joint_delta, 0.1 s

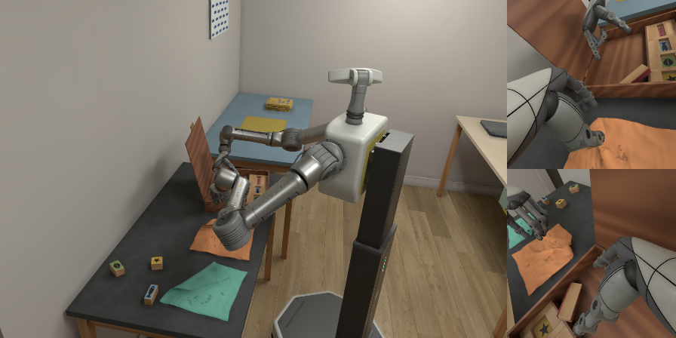R joints 57 16 -34 56 88 -90 -3, 640 -7 130, -73 16 -66, 46 84 -30, 68, tips 9 -6 134, 16 109 135, 6 47 80, -11 43 72. L joints 26 63 -49 131 39 -55 47, 520 198 137, -7 -16 -99, -88 47 -1, 41, tips 14 -22 134, 25 -79 135, 7 -79 136, -11 -79 131. Torso joints 782. Base. Camera -367 1445 1118, 45 -76 -46, -85 -53 4

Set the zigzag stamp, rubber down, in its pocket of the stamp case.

R463488490525485522506501t500500500i499500500r500500500 L506570499491604574397499t500500500m500500500r500500500 B500500500
